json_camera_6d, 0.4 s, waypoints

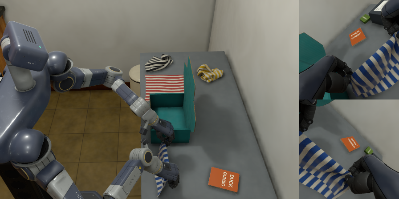R 78 341 1291, 0 72 69, 99 -11 12, 0, tips 19 52 119, 17 63 126, 4 52 123, -13 53 122, -28 55 109. L 68 202 1417, -1 72 69, -99 -9 8, 0, tips 14 -57 117, 22 -59 126, 2 -56 125, -12 -51 122, -28 -54 109. Base. Camera 2044, 0 -72 -69
{"right": {"position": [0.078, 0.341, 1.291], "rotation": [-0.163, -0.681, 0.714, 0.987, -0.109, 0.121], "gripper": 0.000, "thumb": [0.019, 0.052, 0.119], "index": [0.017, 0.063, 0.126], "middle": [0.004, 0.052, 0.123], "ring": [-0.013, 0.053, 0.122], "little": [-0.028, 0.055, 0.109]}, "left": {"position": [0.068, 0.202, 1.417], "rotation": [-0.114, 0.685, -0.719, -0.993, -0.086, 0.076], "gripper": 0.000, "thumb": [0.014, -0.057, 0.117], "index": [0.022, -0.059, 0.126], "middle": [0.002, -0.056, 0.125], "ring": [-0.012, -0.051, 0.122], "little": [-0.028, -0.054, 0.109]}, "base": [0.000, 0.000, 0.000]}

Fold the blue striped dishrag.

{"right": {"position": [0.082, 0.343, 1.291], "rotation": [-0.161, -0.681, 0.714, 0.987, -0.110, 0.118], "gripper": 0.000, "thumb": [0.020, 0.075, 0.104], "index": [0.020, 0.038, 0.116], "middle": [0.004, 0.048, 0.121], "ring": [-0.013, 0.053, 0.122], "little": [-0.027, 0.056, 0.109]}, "left": {"position": [0.072, 0.202, 1.417], "rotation": [-0.114, 0.685, -0.719, -0.993, -0.084, 0.078], "gripper": 0.000, "thumb": [0.020, -0.074, 0.105], "index": [0.020, -0.036, 0.115], "middle": [0.005, -0.046, 0.120], "ring": [-0.012, -0.052, 0.122], "little": [-0.028, -0.054, 0.109]}, "base": [0.000, 0.000, 0.000]}
